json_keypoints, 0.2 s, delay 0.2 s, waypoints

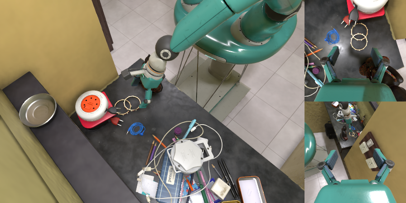R 353 -340 397, 53 68 -51, 84 -39 37, 96. L 596 9 84, 45 -21 -87, -44 -90 -1, 87. Camera 795 331 748, -29 -36 -89, -70 71 -6
{"right": {"points": [288.5, -421.2, 458.1, 303.7, -317.7, 375.5, 401.5, -362.6, 418.8]}, "left": {"points": [542.5, 34.8, 188.3, 573.0, -38.8, 83.8, 619.8, 57.4, 84.4]}}

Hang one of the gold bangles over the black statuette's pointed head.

{"right": {"points": [288.6, -421.1, 458.3, 303.8, -317.6, 375.8, 401.6, -362.3, 419.1]}, "left": {"points": [552.6, 12.5, 163.9, 577.5, -58.3, 56.1, 622.5, 38.8, 55.9]}}
